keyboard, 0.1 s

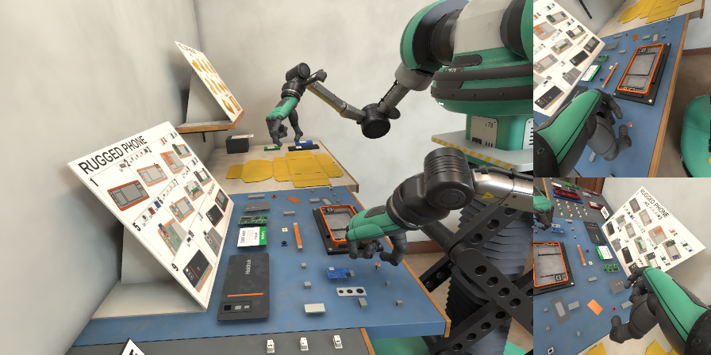R 50 182 825, 11 99 -12, -74 0 -68, 36, tips 15 12 112, 16 82 113, 6 43 74, -10 40 66, -21 39 60. L 172 323 442, 11 99 11, 71 0 -70, 4, tips 18 -33 106, 18 -61 108, 6 -43 74, -10 -40 66, -21 -39 60. Base. Camera 349, -3 32 95, 100 8 0

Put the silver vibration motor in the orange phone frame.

R> x1 L> d1 f2 w1 x1
